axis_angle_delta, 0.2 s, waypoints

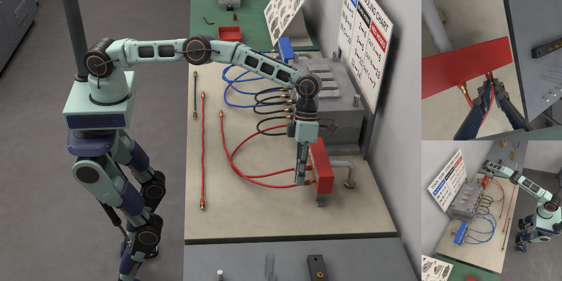R 646 -390 92, -9 -39 -92, 0 -92 39, 10. Base. Camera 384 -1483 1095, 0 79 -61, 100 -2 -3

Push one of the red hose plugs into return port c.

position: 0.3 0.0 0.3; rotation: 0.08 -0.93 0.37 2.7; gripper: 0.0
base: 0.0 0.0 0.0
